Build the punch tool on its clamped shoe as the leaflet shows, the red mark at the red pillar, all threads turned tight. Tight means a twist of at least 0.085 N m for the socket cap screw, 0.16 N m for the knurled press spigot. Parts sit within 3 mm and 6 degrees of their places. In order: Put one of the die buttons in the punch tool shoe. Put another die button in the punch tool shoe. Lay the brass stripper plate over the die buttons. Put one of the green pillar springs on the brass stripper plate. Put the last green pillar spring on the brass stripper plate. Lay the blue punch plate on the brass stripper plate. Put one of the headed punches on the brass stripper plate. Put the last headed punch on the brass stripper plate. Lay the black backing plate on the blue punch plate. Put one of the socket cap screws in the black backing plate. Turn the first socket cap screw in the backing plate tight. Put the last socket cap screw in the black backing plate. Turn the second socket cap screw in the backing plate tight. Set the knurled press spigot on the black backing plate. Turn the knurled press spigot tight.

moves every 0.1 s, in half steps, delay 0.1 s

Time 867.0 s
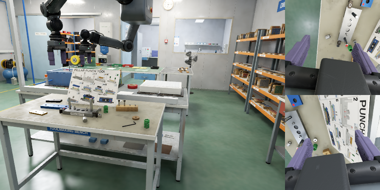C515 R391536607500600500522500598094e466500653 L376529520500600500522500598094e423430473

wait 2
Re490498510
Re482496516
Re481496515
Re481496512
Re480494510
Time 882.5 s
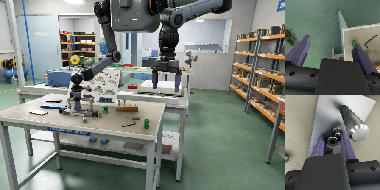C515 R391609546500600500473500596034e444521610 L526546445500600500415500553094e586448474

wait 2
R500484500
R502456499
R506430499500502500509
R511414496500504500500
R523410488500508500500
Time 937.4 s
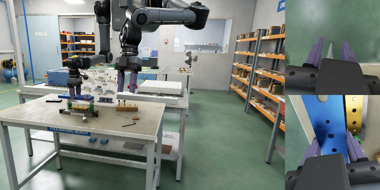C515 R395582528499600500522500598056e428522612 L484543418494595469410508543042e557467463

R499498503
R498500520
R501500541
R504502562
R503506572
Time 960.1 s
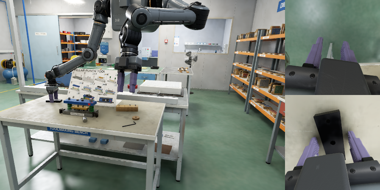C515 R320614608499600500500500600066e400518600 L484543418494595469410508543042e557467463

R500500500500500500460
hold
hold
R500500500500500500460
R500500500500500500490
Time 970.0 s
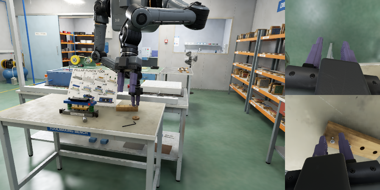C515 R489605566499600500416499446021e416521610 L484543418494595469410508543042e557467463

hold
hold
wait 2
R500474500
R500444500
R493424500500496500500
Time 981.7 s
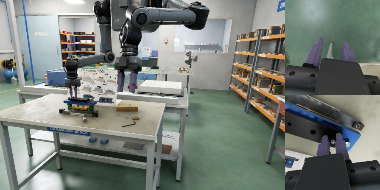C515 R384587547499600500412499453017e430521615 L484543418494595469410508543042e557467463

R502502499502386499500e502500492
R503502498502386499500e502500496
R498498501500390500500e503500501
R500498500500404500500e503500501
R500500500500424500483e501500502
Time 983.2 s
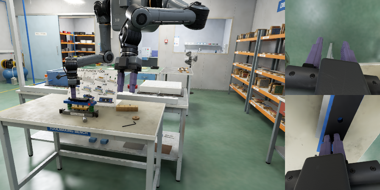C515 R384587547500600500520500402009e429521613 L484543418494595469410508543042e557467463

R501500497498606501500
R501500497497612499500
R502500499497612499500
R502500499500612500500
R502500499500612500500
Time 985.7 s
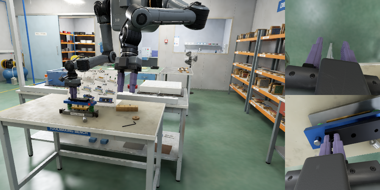C515 R384588547499600500588501453009e435522608 L484543418494595469410508543042e557467463

R501502497498612501500e506500494
R501502497498610501500e508500486
R501502497499596498500e509498483
R499502498499576498510
R499500498498544501509
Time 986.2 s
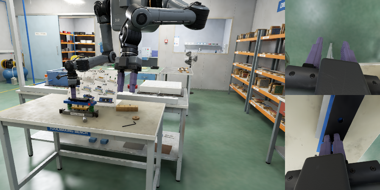C515 R384588547500600500521500402009e435522606 L484543418494595469410508543042e557467463

hold
R499500498500502500500
hold
hold
hold
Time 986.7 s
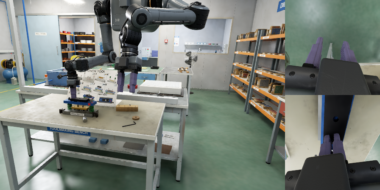C515 R384588547500600500509500400009e436521604 L484543418494595469410508543042e557467463

hold
hold
hold
hold
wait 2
R500500500500470500500
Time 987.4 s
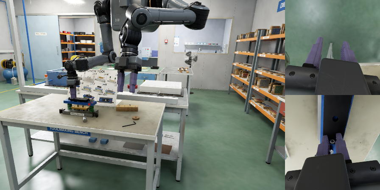C515 R384588547500600500509500400018e436521604 L484543418494595469410508543042e557467463

R500500500500438500500
R499500503500416500500
R500500500500402500500
R500500500500394500500
R500498500500394500500
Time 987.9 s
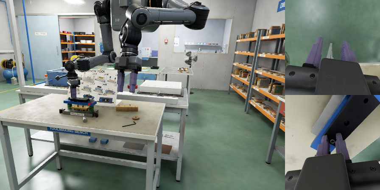C515 R384588547500600500564500423018e436521610 L484543418494595469410508543042e557467463

R501498502500394500500
R501500502498394501500
R498500501500394500500
R500498500500394500500
R498498501500394500500
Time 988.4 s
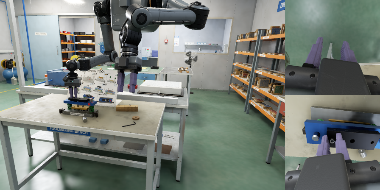C515 R384588547499600500599501516018e437520617 L484543418494595469410508543042e557467463

R502500499499394498500
R500500500499394498500
R500500500500394500500
R500500500500394500500
R500500500500394500500
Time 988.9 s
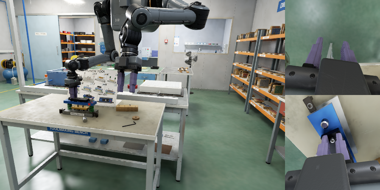C515 R384587547499600500536500593018e438520619 L484543418494595469410508543042e557467463

R502500499500394500500
R500500500500394500500
R497500499500394500500
R499500498500394500500
R500500500502394499500e485506486
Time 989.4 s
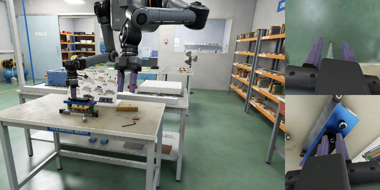C515 R384587547499600500438500579018e437520619 L484543418494595469410508543042e557467463

R501500502502394499500
R500500500500394500500
R502502499500394500500
R498500501500394500500
R497498499502394499500
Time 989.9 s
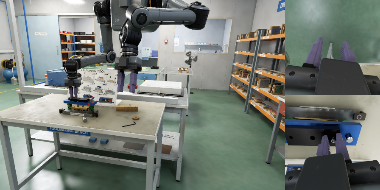C515 R384587547499600500401499487018e433521616 L484543418494595469410508543042e557467463

R500500500502394499500
R500500500500394500500e484502493
R501502502500394500500e497500499
R502502499502394499500e503500498
R501500497500394500500e502500499
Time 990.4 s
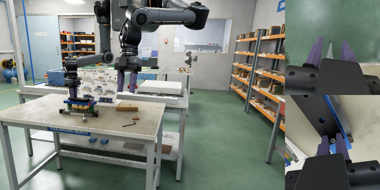C515 R384587547500600500460499408018e428521614 L484543418494595469410508543042e557467463

R499498498500396500500e501500502
R499498503501408502500e501500502
R500500500500428500483e501500502
R500500500500460500500
R500500500500486500500
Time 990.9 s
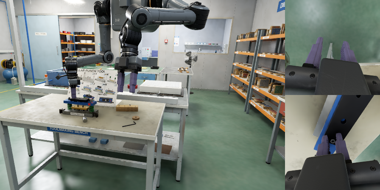C515 R384587547500600500546500411018e429521613 L484543418494595469410508543042e557467463

hold
hold
hold
hold
hold
R500500500500530500500
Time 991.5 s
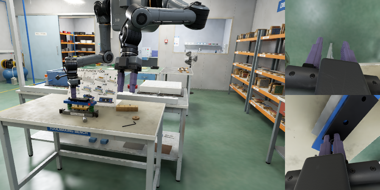C515 R384587547500600500552500414009e428521614 L484543418494595469410508543042e557467463

R500500500500564500500
R500500500500586500500
R500500500500600500500
R500500500500606500500
R500500500500608500500
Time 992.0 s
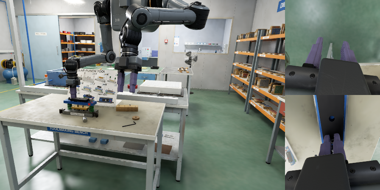C515 R384587547500600500482500402009e433521615 L484543418494595469410508543042e557467463

R500500500498608501500
R500500500498606501500
R500500500499606498500
R500500500499608498500
R501500502500606500500
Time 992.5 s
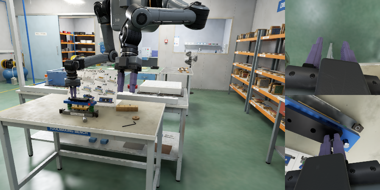C515 R384587547500600500406500466009e437520618 L484543418494595469410508543042e557467463

R501500502500606500500
R501500502500608500500
R501500502500606500500
R500500500500606500500
R502500499500606500500
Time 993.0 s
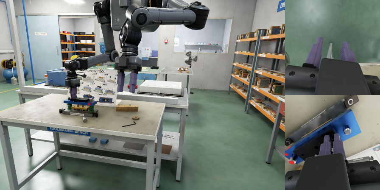C515 R384587547500600500430500571009e438520619 L484543418494595469410508543042e557467463

R502500499500606500500
R502500499498608501500
R502500499498608501500
R502500499499606498500
R502500499499606498500
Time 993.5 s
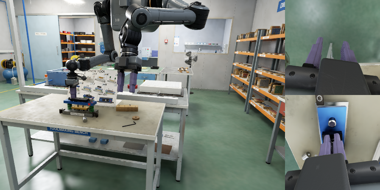C515 R384587547499600500516500599009e437520617 L484543418494595469410508543042e557467463

R502500499499606498500
R502500499498606501500
R502500499500606500500
R502500499499606498500
R502500499499608498500e501504474
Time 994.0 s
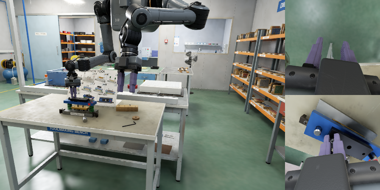C515 R384587547500600500593500536009e436521611 L484543418494595469410508543042e557467463

R502502499500608500500e500502488
R502502499500606500500e501500497
R502502499500606500500e503500501
R502502499500606500500e503500501
R500502500500606500500e503500494
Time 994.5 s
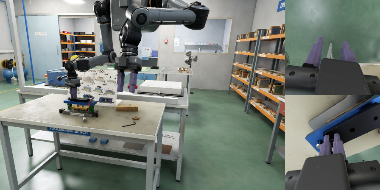C515 R384588547500600500579500438009e436521608 L484543418494595469410508543042e557467463

R500502500500604500500e505502488
R499502498498592501500e506502483
R499502498498572501510
R500500500500540500508
hold
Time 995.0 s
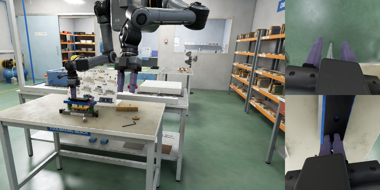C515 R384588547499600500507500400009e437522604 L484543418494595469410508543042e557467463

hold
hold
hold
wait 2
R499500498500470500500
R499500498500436500500
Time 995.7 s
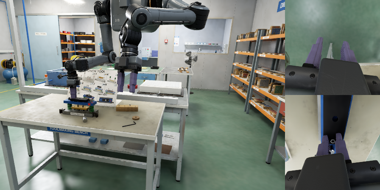C515 R384588547499600500505500400017e436522604 L484543418494595469410508543042e557467463

R498500501500410500500
R500500500500396500500
R500500500500390500500
R500498500500390500500
R500498500500390500500
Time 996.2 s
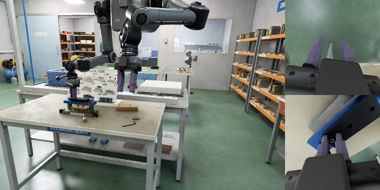C515 R384588547500600500579501439017e435522611 L484543418494595469410508543042e557467463

R500498500498390501500
R500500500499390498500
R500500500500388500500
R498500501500390500500
R500500500500390500500
